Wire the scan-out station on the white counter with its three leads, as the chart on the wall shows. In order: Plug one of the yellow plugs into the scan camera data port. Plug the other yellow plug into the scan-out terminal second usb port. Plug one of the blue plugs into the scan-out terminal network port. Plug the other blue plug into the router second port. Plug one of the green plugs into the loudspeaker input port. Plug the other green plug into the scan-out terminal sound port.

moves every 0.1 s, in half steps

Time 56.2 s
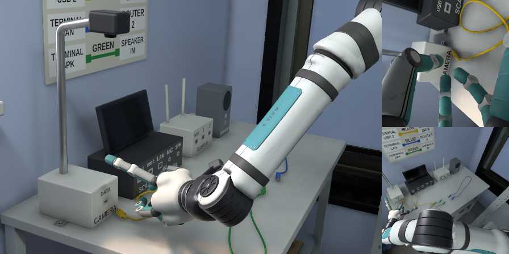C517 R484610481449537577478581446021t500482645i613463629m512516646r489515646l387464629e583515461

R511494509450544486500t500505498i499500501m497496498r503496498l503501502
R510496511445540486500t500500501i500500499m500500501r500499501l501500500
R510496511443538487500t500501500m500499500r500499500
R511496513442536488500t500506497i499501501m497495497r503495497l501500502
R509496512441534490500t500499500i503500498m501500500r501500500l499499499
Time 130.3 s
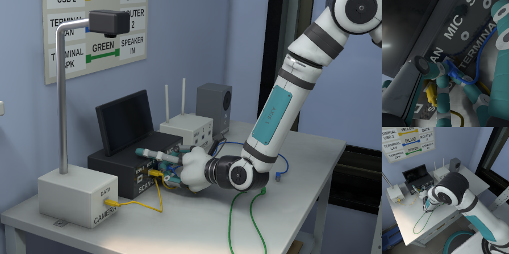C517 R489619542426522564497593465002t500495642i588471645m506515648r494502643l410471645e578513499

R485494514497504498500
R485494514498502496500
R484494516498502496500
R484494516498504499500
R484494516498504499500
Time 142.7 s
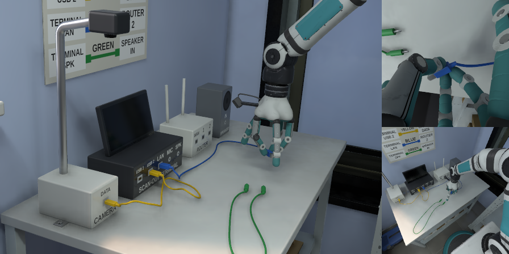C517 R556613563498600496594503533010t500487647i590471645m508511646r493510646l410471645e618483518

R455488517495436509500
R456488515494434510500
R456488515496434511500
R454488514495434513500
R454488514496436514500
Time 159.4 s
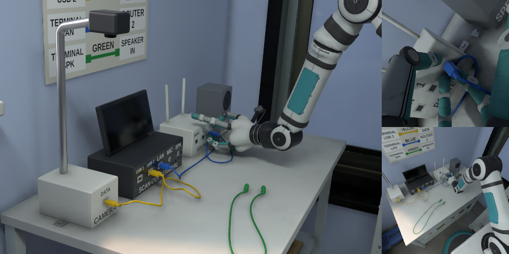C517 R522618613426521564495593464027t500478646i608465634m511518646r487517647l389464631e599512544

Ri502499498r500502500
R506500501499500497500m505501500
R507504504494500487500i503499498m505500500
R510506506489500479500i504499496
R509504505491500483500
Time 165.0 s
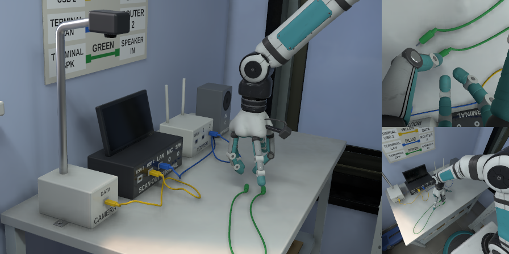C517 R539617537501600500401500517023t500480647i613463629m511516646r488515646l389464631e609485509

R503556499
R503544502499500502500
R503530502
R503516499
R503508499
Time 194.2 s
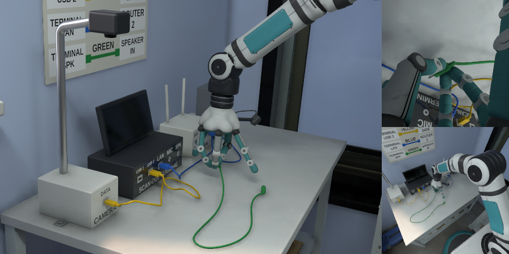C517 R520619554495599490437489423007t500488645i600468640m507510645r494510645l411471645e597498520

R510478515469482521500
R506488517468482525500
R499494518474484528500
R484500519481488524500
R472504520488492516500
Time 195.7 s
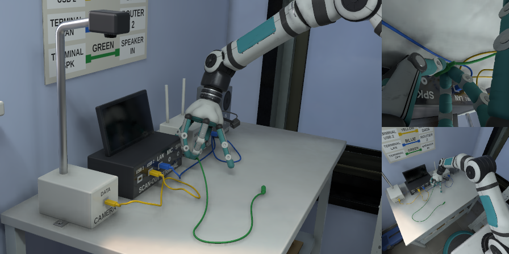C517 R506619564475590465454457422007t500488645i600468640m507509645r494509646l412468645e593510534

R492498498504506498500
R490498497502508497500
R492498498502508497500
R496498500
hold
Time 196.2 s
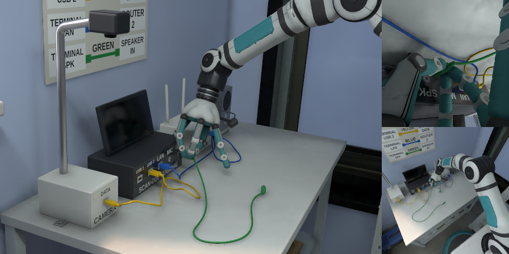C517 R503619564475591468448460424007t500488645i600468640m507509645r494509646l411469645e592511533

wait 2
R503496499
R502496501
hold
R499496502
R499496502
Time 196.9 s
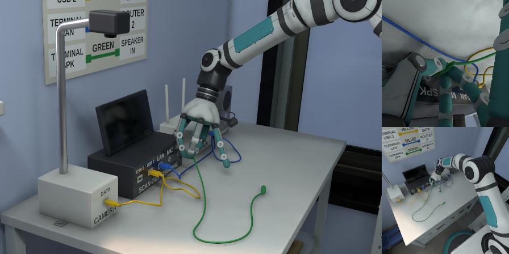C517 R503618564475591468449459424007t500488645i600468640m507509645r494509646l411469645e592511533

R499498502
hold
R500498500
R500498500
hold
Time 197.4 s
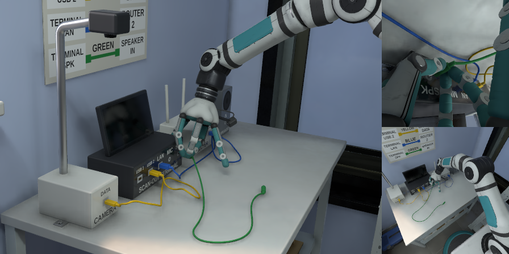C517 R503618564475591468449459424007t500488645i600468640m507509645r494509646l411470645e592511534

hold
R502498501
R501498503
hold
R501498503502498501500
R500500504
R500498504499498502500t500514492r504487492l500501500
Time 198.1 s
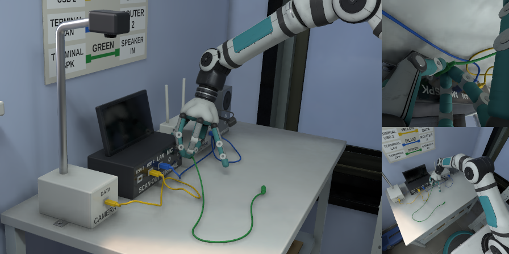C517 R502618565475592469450460423007t500488645i600468640m507509645r495509645l411470645e592511534

R500498504496498502500
hold
R498498503499498502500
hold
hold
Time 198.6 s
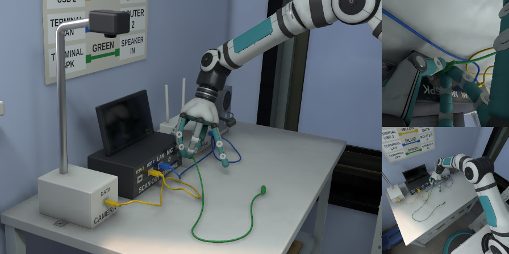C517 R502618565474591467452458423007t500488646i600468640m508509645r495509645l411469645e592512534

R498498503500498500500
R499498506500494500500t500515491r502488493
R499498506500492500500
R497498505500494500500
R495498504500496500500
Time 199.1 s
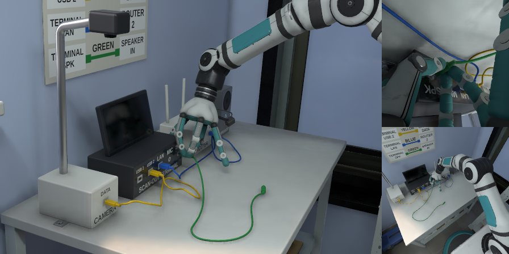C517 R503618566476591466455458421007t500488646i600468640m508509645r495509645l411468645e591514535

R494498506500496500500
R492498505
R492498505m492489492r500487494
R492498505
R491498507t501515490m491490492r498487494
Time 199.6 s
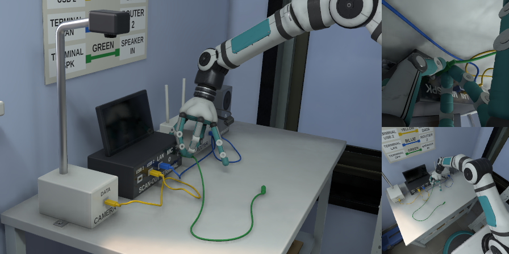C517 R502618566476591465457458420006t500488646i600468640m509508645r497509645l412468645e591515536

hold
Rm490491492r504490493
hold
R491498504
hold
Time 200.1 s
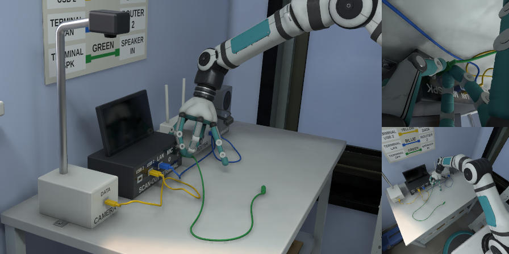C517 R502618566476591465457458420006t500489645i600468640m510509646r499509644l411468645e591515536

hold
R495498501t500510494m492492494r502492496
R499498502t500497502m497501500r499499500l500501500
Rt500493504m499504501r499502501
Rt500493504m499505502r498502501
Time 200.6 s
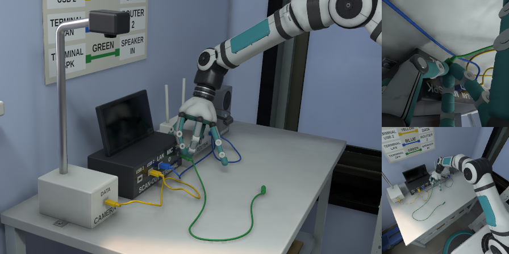C517 R502618566476591465457458420003t500493643i600468640m512506645r500508643l412468645e591515536

Rt500494503m499504501r497502501
Rt500496501m498503500r497502501l499500500
Rt500496500m499504499r495504501
Rr494504501
Rt500499500r493504502
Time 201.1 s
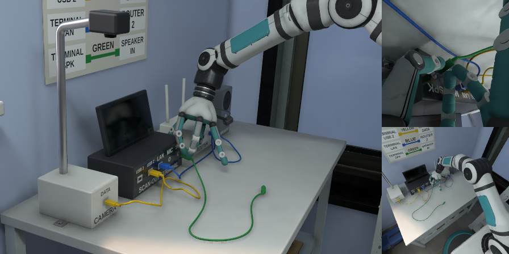C517 R502618567476591465457458420012t500485645i600468640m514511646r501510642l411468645e591515536

Rr492504503
R499498497502502501500t500499500m499501500r491505503
R503498495505504503500r490505504
R505498491509504505500r490505504
R506498490509506508500
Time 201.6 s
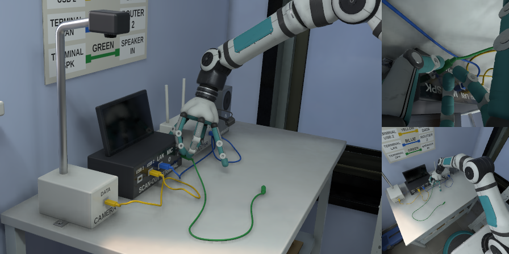C517 R502618566473591469456459420016t500484645i600468640m513513646r495514644l411468645e592511534

R508500491511506509500
R507504492509506508500
R506506494508506507500r503499499l501501500
R504506498r505498499
R503504499
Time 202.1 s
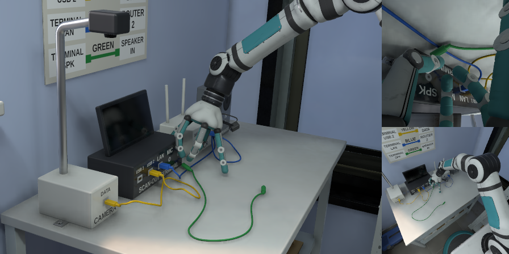C517 R503620564465591477455462419018t500484645i600468640m513513646r493515645l411468645e595506531

Rr503498499
R503500502
hold
hold
Rt500499501i506498495m499502500r497501501l489498494
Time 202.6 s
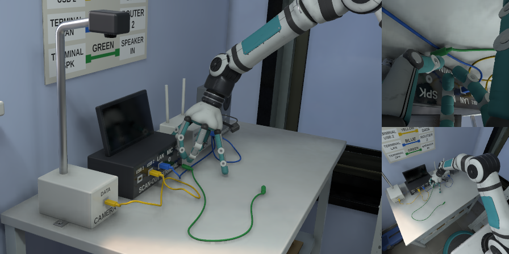C517 R503620564465591477455462419016t500484645i600468640m513513646r495514644l412468645e595506531

Rt500498501i507498495r495502501l483497491
Rt500497501i507498494m499502501r495502502l484497490
Ri508497493r496501502l487497491
Ri507498494l495499496
Rm500501500l495499496
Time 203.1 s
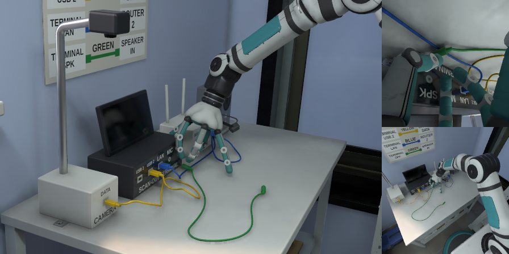C517 R503620564465591477455462419022t500481646i610464632m512515647r489515647l393465634e595506531

Rr499500500l496499496
Rl496499496
hold
hold
hold
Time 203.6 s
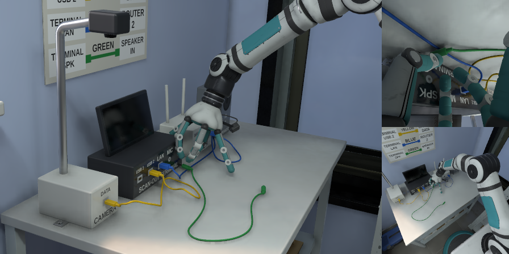C517 R503620564465591477455462419023t500481646i613464630m512516647r489515647l391464633e595506531

hold
hold
hold
hold
hold
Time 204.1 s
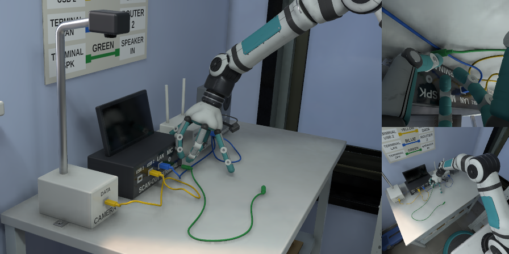C517 R503620564465591477455462419023t500481646i613464630m512516647r489515647l391464633e595506531

hold
hold
hold
hold
hold
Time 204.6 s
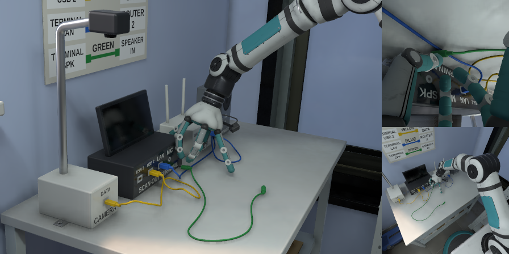C517 R503620564465591477455462419023t500481646i613464630m512516647r489515647l391464633e595506531

hold
hold
hold
hold
hold
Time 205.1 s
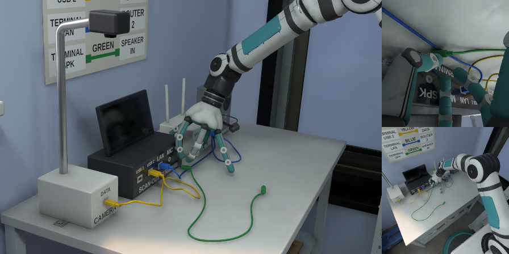C517 R503620564465591477455462419023t500481646i613464630m512516647r489515647l391464633e595506531

hold
hold
hold
hold
hold
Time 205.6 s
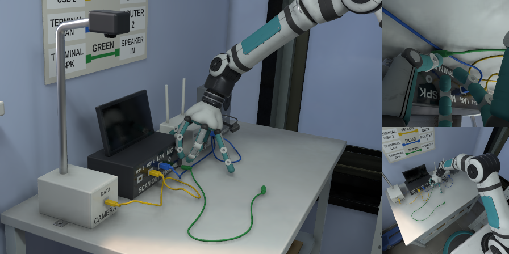C517 R503620564465591477455462419023t500481646i613464630m512516647r489515647l391464633e595506531

hold
hold
R513494494
R526488488
R542480481
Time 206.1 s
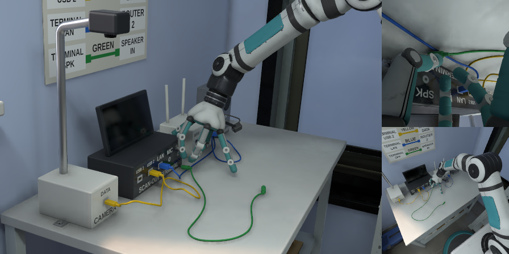C517 R506619563465591477455462419023t500481646i613464630m512516647r489515647l391464633e596504530

R552474475499502497500t500501500m499499500r501499500
R550474472498508492500t500502499m498498499r502498499
R538480472497516486500t500507497i498500502m496495497r504494497l498500498
R517488475496524479500t500501500i500500499m499499500r501499500l496499496
R501492479497530475500t500503498i499500501m498497498r502497498l497499498
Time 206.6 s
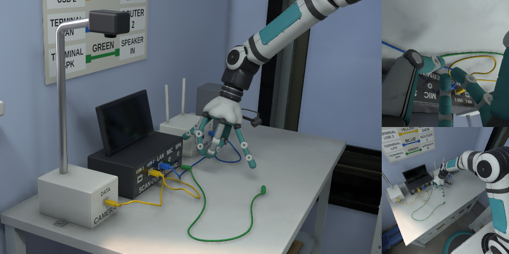C517 R516614556472594479442466426014t500485645i611464631m509513645r491512645l392465634e602495524

R491496480498536473500t500497502i502499498m501502501r498503501l498499498
R488496481502540473500m501502501l496499496
R486498480507542474500r498503502l497499497
R485498482510542476500m501501501
R486500485511540478500
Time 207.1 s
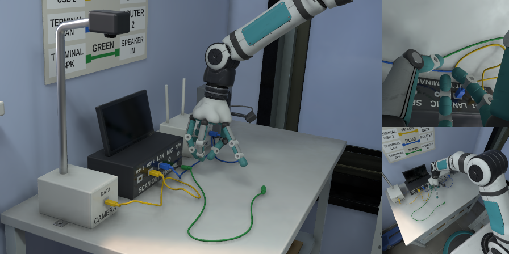C517 R513614551488599488415484450019t500483646i613463629m510514646r489514646l388464630e597497519

R488506486513538482500t500501500m500499500r501499500
R486520492513530487500t500505500m497496500r503496500
R486532496510520492500r503496500
R486540503505510496500t500505500m497496500r503495500
R488540504t500505500m497496500r504495500
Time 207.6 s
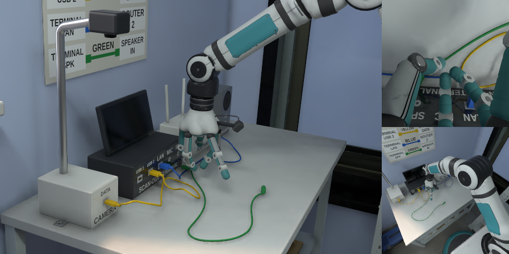C517 R508621549500600500403500475011t500487646i613463629m508511647r492511647l388463629e589504517

R493532503t500505500m497496500r504495499
R499522502t500505500m497496500r504495500
R502512501t500505500m496495500r505494501
R502506501t500504500m495495502
Rt500505498i499500500m495496497r505495496l501500501
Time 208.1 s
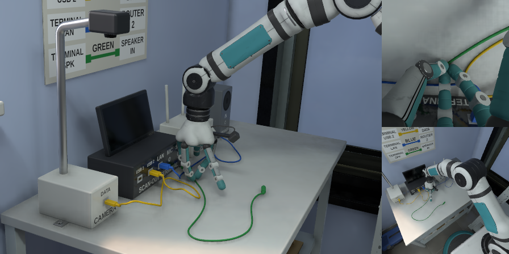C517 R507627550500600500403500475001t500494647i613463629m507507650r494506650l388463629e586508518

Rt500511493i497501503m491490491r510488493l505502504
Rt500518488i495502505m487486487r514484489l506502505
Rt500518488i494502505m487485488r515483489l506502505
Ri493502505l506502505
Ri494502505l506502505
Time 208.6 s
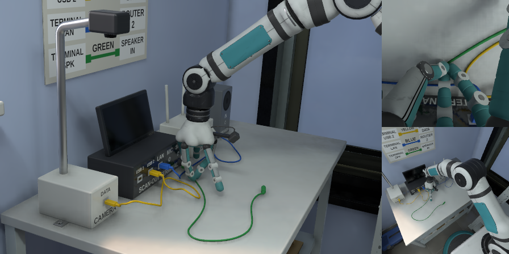C517 R507627550500600500403500475000t500496646i605466636m506504648r495504650l394466635e586508518

R504500500i494502504l506502504
R508504498i494502504l506502504
R519504492i496501503l507502504
R532504486i496502503l507502504
R542506481i497501502l507502504
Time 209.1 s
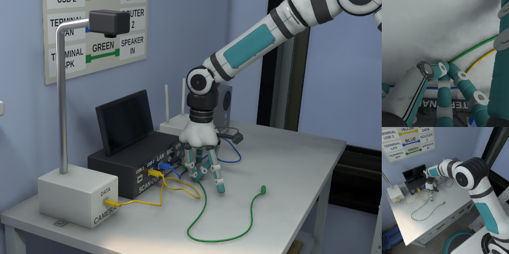C517 R510627548499600500403500475000t500496646i598468641m506504648r495504650l404469641e588505517

R547506479i501500499r515483488l507502504
R549506476i501499499
R549504476i500500499
R548504478i498501501
R546504478i497501502
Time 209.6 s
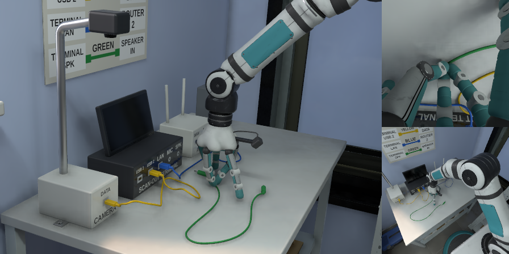C517 R521627543499600501403499475000t500495646i596469642m506504648r495503650l411471645e594498514

R539504481i495502502
R529504487i497501502
hold
R509504496i497501501
Ri499500500
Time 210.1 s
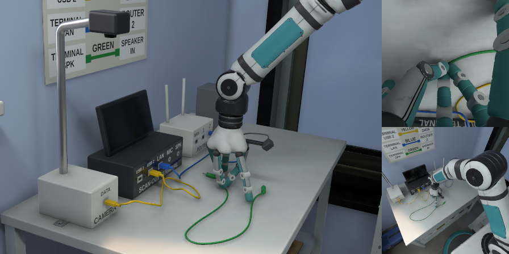C517 R526627540499600500403499475000t500495646i590471645m506504648r494503650l411471645e597495513

hold
Rt500517489i501500500m487487489r514485489l500500499
R507496500t500509493i506498497m492493492r508494495l493498496
R512482500t500494499i513496492m500504497r501504497l485495491
R521460503t500489499i517494488m504510498r495511498l483495490
R530440509t500487501i513496491m504510500r494512498l487496491
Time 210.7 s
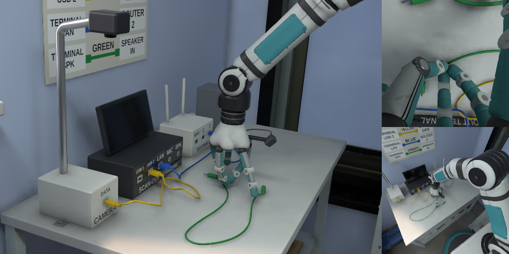C517 R528623540500600500403500475002t500490645i602467638m507507646r494505649l399467638e600492512

R540432510i511497491m504508501r494512500l489496491
R544434512r497506499
R534448509i503499497m501502500
R522466506
R512484503l499500499
